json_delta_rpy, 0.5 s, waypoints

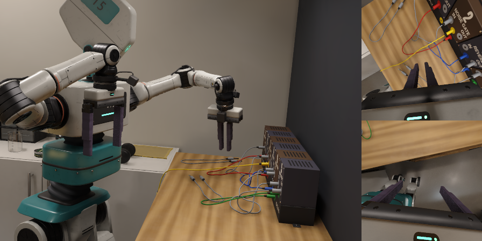R 280 -221 244, 0 0 -100, 0 -100 0, 128. L 431 391 149, 1 22 -98, 100 -2 0, 21. Base. Camera 990 -1217 552, -42 89 -18, 90 44 6

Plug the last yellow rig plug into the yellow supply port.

{"left": {"position": {"x": -4.5, "y": -4.4, "z": 0.0}, "rotation": {"roll": -0.4, "pitch": 0.6, "yaw": 3.5}}}
